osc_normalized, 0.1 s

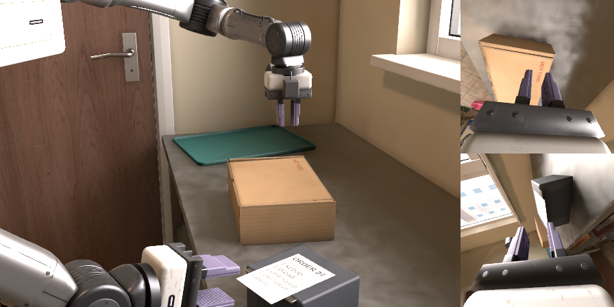R 521 -235 107, 61 76 -21, -14 -16 -98, 34. L 497 339 173, 0 0 -100, 93 36 0, 20. Base. Camera 704 -791 466, -27 91 -31, 96 28 -2

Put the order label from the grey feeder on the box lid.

[0.044, 0.058, -0.048, -0.002, 0.001, 0.007, 0.28, 0.000, 0.000, 0.000, 0.000, 0.000, 0.000, 0.57, 0.000, 0.000, 0.000]
